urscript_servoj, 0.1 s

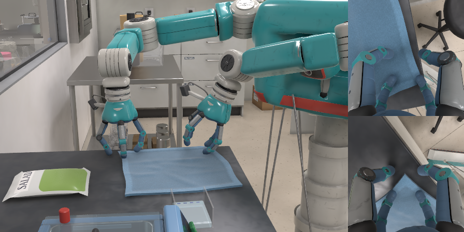R joints 65 60 -64 86 -94 82 77, 517 -325 14, -1 5 -100, -78 63 4, 52, tips 0 -33 123, 33 0 123, 0 33 123, -33 0 123. L joints 95 1 -88 81 -110 57 4, 380 -195 24, 23 -35 -91, -24 -92 30, 55, tips 0 35 123, 35 0 123, 0 -34 123, -34 0 123. Torso joints 376. Camera 1172 412 396, -72 -63 -29, -65 76 -1
servoj([1.1370, 1.0497, -1.1169, 1.5008, -1.6415, 1.4372, 1.3448]) # right
rq_move(149) # right
set_thumb([0.000, -0.033, 0.123]) # right
set_index([0.033, 0.000, 0.123]) # right
set_middle([0.000, 0.033, 0.123]) # right
set_ring([-0.033, 0.000, 0.123]) # right
servoj([1.6661, 0.0246, -1.5321, 1.4197, -1.9136, 0.9977, 0.0784]) # left
rq_move(143) # left
set_thumb([0.000, 0.035, 0.123]) # left
set_index([0.035, 0.000, 0.123]) # left
set_middle([0.000, -0.034, 0.123]) # left
set_ring([-0.034, 0.000, 0.123]) # left
set_torso([0.376])

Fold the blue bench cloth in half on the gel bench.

servoj([1.1339, 1.0453, -1.1190, 1.4988, -1.6408, 1.4346, 1.3466]) # right
rq_move(168) # right
set_thumb([0.000, -0.028, 0.123]) # right
set_index([0.029, 0.000, 0.123]) # right
set_middle([0.000, 0.028, 0.123]) # right
set_ring([-0.029, 0.000, 0.123]) # right
servoj([1.6574, 0.0301, -1.5412, 1.4307, -1.9255, 0.9911, 0.0874]) # left
rq_move(163) # left
set_thumb([0.000, 0.029, 0.123]) # left
set_index([0.031, 0.000, 0.123]) # left
set_middle([0.000, -0.029, 0.123]) # left
set_ring([-0.029, 0.000, 0.123]) # left
